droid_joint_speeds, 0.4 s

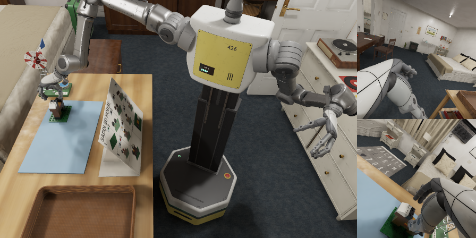R joints -10 105 -53 102 13 -33 135, 363 -764 163, 2 -7 -100, 50 -86 7, 52, tips 13 17 134, 25 85 135, 7 85 135, -11 44 67. L joints -37 13 65 137 -87 76 -157, 249 405 359, 50 -63 -59, -81 -59 -6, 104, tips 9 10 133, 25 -112 135, 6 -113 135, -11 -113 131. Torso joints 862. Camera 1012 178 1066, -65 -24 -72, -41 91 7

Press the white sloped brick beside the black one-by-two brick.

[-0.46, 0.27, -0.19, 0.16, -1.47, -0.41, 1.23, 0.28, -0.003, -0.020, 0.000, 0.000, 0.020, 0.000, -0.002, 0.021, 0.000, 0.000, 0.000, 0.006, 0.00, 0.00, 0.00, 0.01, 0.00, 0.00, 0.01, 0.00, 0.000, 0.000, 0.000, 0.000, 0.000, 0.000, 0.000, 0.000, 0.000, 0.000, 0.000, 0.000, 0.000]
